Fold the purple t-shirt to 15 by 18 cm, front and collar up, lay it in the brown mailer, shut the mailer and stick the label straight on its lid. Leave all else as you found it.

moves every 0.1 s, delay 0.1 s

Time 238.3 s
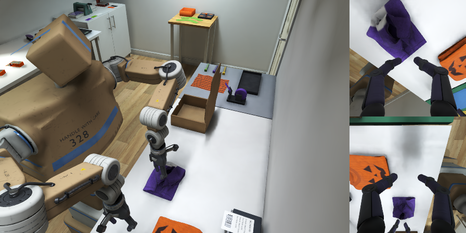C540 R452697340500600500408500540045t500469646i500531646e423604302 L482703398500600500551500414026t500522646i500479646e495611445

L501496507500484500500e502494506
L502496507500484500500e502498505
L502497507500485500500
L502497507500486500500
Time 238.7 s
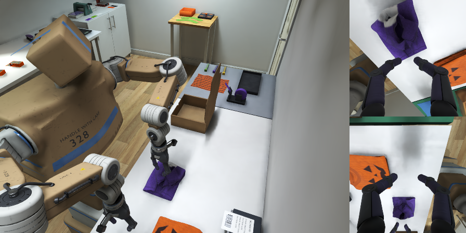C540 R452697340500600500408500540045t500469646i500531646e423604302 L483701400500600500569500428026t500522646i500479646e496608447

L502498506500486500500
L502498506500487500500
L501498506500488500500
L501498506500488500500e502497505
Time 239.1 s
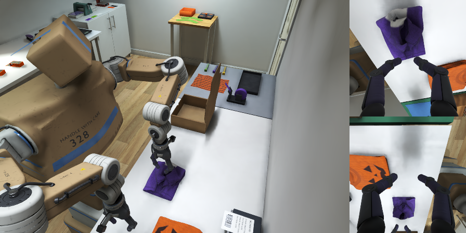C540 R452697340500600500408500540045t500469646i500531646e423604302 L485701402500600500582500443026t500522646i500479646e497609449

L501498506500489500500e500493503
L501498506500490500500e500494503
L501499506500491500500e501497504
L501499504500494500500e501502502
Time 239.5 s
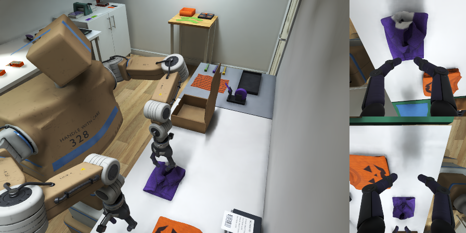C540 R452697340500600500408500540045t500469646i500531646e423604302 L485701405500600500590500456026t500522646i500479646e497607451

L500498502500497500500e501502501
Le501501501
hold
Lt500505500i500495500
L499500502t500517500i500483500
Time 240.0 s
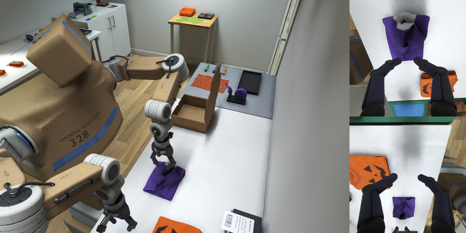C540 R452697340500600500408500540045t500469646i500531646e423604302 L486701405500600500592500460026t500522646i500479646e498607452

L498501503500500501500t500528500i500472500
L497501504t500533500i500466500
L497501504501500501500t500524500
L497502505
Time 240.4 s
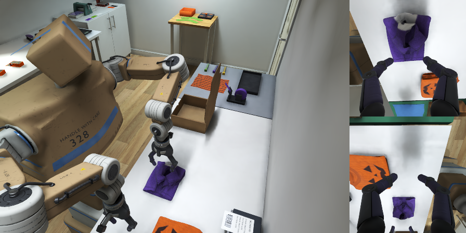C540 R452697340500600500408500540045t500469646i500531646e423604302 L485701406499600500592501460078t500549647i500454647e498608452

L497502505500500501500
L497502505500500502500
L497502505
L497503506501501501500
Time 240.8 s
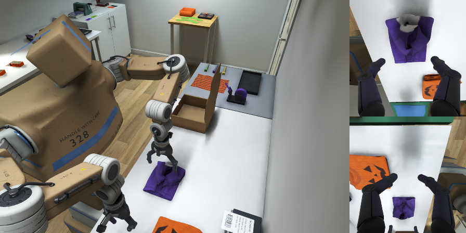C540 R452697340500600500408500540045t500469646i500531646e423604302 L484702407497600500592502460104t500561647i500440647e499609453

L496503506501501501500
L496503506501500502500
L497502507
L497503507501500501500
